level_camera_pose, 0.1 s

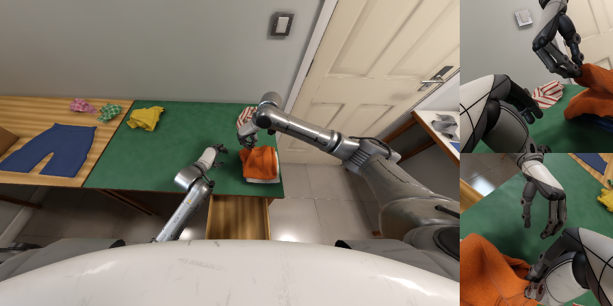R 96 587 432, 28 96 -1, -96 28 4, 0, tips 17 40 135, 25 56 136, 9 57 138, -11 51 132. L -33 641 401, 44 80 40, -23 53 -81, 40, tips 14 -23 134, 24 -79 136, 7 -79 135, -11 -80 131. Base. Head 0 56. Camera 1498, 0 83 56, 100 0 0
R524647358528596499404528504000t500500500i500500500m500500500r500500500 L492660350544580540477553419040t500500500i500500500m500500500r500500500 B500500500 E500500

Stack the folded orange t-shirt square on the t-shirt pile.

R526645357519598499402519504000t506541479i495478489m496483491 L497662350544580541481553418040
